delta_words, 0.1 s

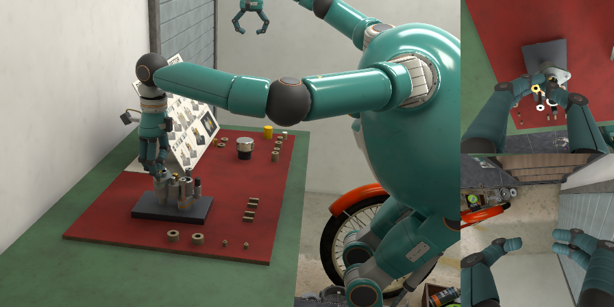R 84 313 1932, -1 100 0, -98 -1 18, 42, tips 0 -30 129, 12 29 130, -12 29 130. L -162 481 1038, -1 100 1, 38 0 92, 0, tips 0 10 144, 12 4 141, -12 -13 146. Base. Camera 610, 1 39 92, 100 -2 0

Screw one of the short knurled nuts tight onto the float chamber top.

R near 1 close 1t500500500i500500500m500500500 L right 1 up 1 near 3 cw 3t500477486i500507496m500523489 B500500500
